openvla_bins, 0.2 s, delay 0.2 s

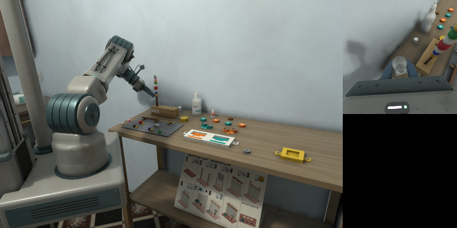R -108 -116 1337, 76 57 31, 15 32 -94, 35. Base. Camera 432, -5 -94 -34

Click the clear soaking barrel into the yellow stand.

117 133 104 128 128 128 57 128 128 128
